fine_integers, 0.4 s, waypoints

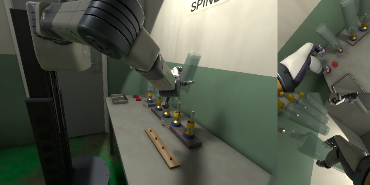R 650 -143 1048, 95 31 -2, -30 93 23, 65, tips 16 8 124, 22 92 128, 5 84 126, -13 86 121, -27 87 110. L 441 340 1033, 0 0 -100, -100 0 0, 44, tips 16 -17 124, 24 -76 125, 6 -77 125, -10 -40 66, -21 -39 59. Base. Camera 304 -748 1166, 15 94 -30, 99 -15 4
64985,-14342,104842,-634,16026,4248,6497,1622,819,12437,2159,9213,12791,464,8419,12568,-1278,8589,12099,-2724,8683,10953,44054,33953,103282,-22175,22251,20,4448,1552,-1692,12417,2361,-7621,12509,618,-7659,12535,-963,-3992,6638,-2139,-3904,5943,0,0,0

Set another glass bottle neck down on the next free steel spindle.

65452,-11243,105776,-2248,15599,2339,5037,1531,4700,11640,2032,7938,12879,397,6984,12325,-1278,8389,12199,-2739,8733,10937,43992,33976,103271,-22149,22269,-6,4446,1538,-1704,12417,2363,-7604,12507,622,-7654,12539,-968,-3991,6644,-2118,-3906,5953,-2,2,0
